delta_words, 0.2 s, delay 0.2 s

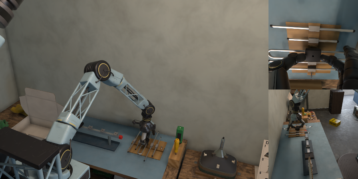R 109 1211 1524, 1 100 2, 34 -2 94, 41, tips 0 -34 159, 30 104 172, 0 30 161, -30 98 175. Camera 2048, 1 47 88, 100 -2 0

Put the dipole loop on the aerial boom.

R left 37 up 33 away 6 close 15t500510496i500492503m500484494r500497501
